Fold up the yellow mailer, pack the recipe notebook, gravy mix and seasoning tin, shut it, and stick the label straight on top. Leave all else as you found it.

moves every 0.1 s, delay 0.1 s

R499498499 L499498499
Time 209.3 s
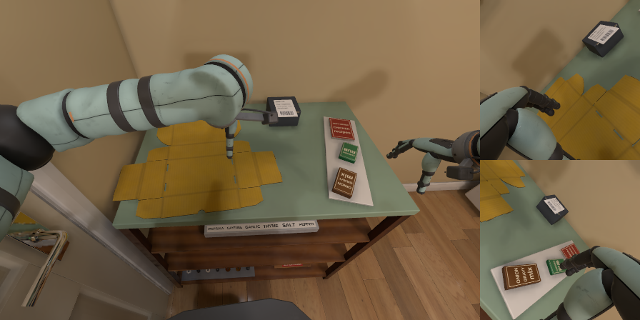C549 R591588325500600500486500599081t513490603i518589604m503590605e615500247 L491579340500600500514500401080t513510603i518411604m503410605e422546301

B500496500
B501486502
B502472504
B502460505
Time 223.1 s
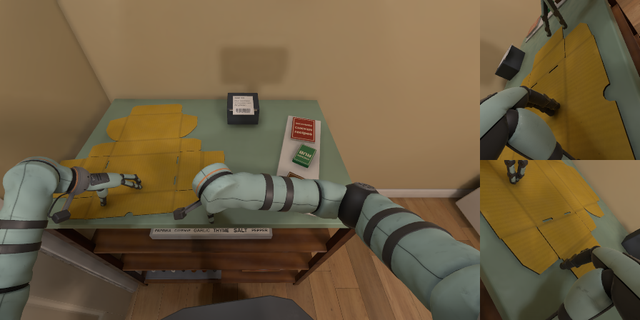C550 R478624320498599488469511594081t513489603i518589604m503629585e560592303 L415628329494599513419503441080t513511603i518411604m503411605e399609243

R500508500500499500500 L501506499
R500508500 L501507500
R499505500
R496502500 Lm502499500
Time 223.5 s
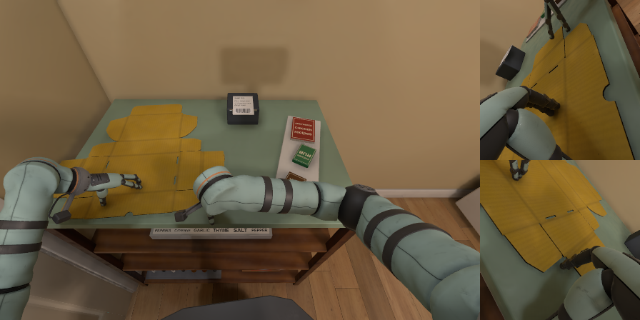C550 R477628320499599488468510594081t513489603i518589604m503629585e559594303 L415628329494599514419503441080t512511603i518411604m503411605e399609244

R493500500500500501500 Lt503498501
R493500499499501503500
R496500499498501506500 L500506499t503497501m502498501
R498500500496501511500
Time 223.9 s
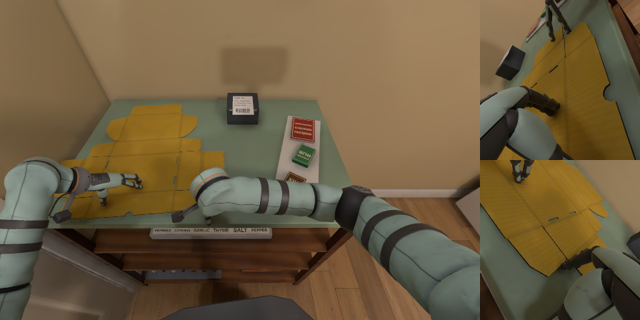C550 R475628320496599488469510594081t513489603i516589604m503629585e558594302 L415628329494599513420503441080t512512603i518411604m503411605e399609244

R500501500495501515500 Lt503497501
R501501500494501517500 Lt503496501
R501501500494501517500 Lm502497501
R500500500495501516500
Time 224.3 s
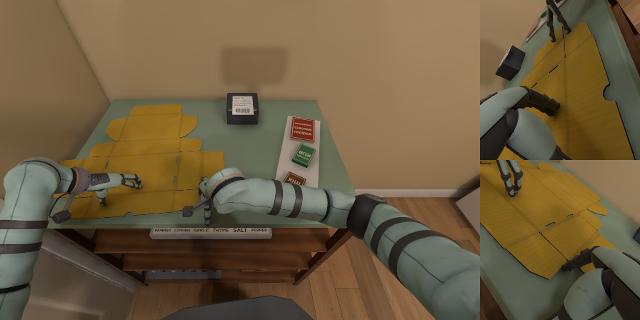C550 R475628320476595482469510595081t513489603i514588604m503629585e566597299 L415628329493599514420503441080t512512603i518411604m503411605e399609244

R499499500495501514500
R498496499496500511500 Lt503495502
R497494499497499508500
R495492499499499505500 L500507499498500501500t504495501
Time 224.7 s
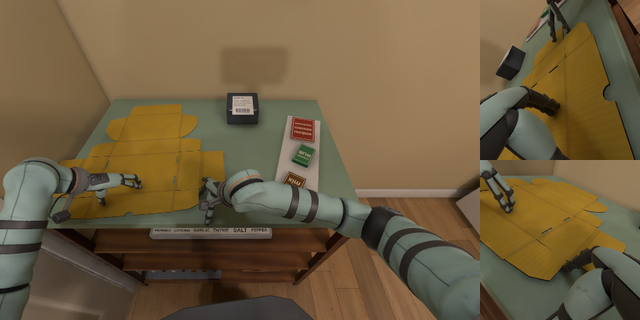C550 R475627320456587477469510595081t513489603i513588604m503629585e573601294 L415628329494599514419503441080t512512603i518411604m503411605e399609244

R494490499501499502500 Lt504495501
R492489498503499501500 Lt504495501
R490488497505498500500 Lt504494501
R486487497505498497500 L501507500m503497500
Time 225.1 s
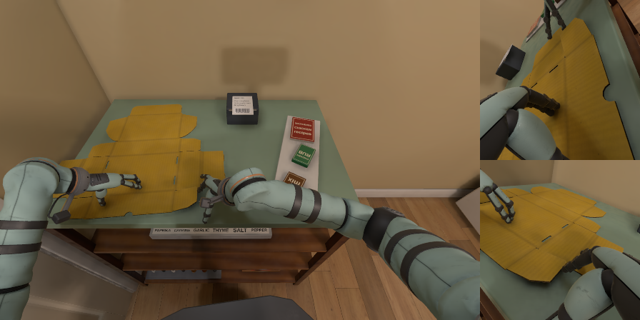C550 R474624320453586479470507595081t513489603i512588604m503629585e573601294 L414628329493599513420503441080t512511603i518411604m503410605e399609244

R483487497504498495500 Lt505494501
R481489497504497494500 Lt505494501
R479492497505497493500
R476495498504496491500 Lt504495501
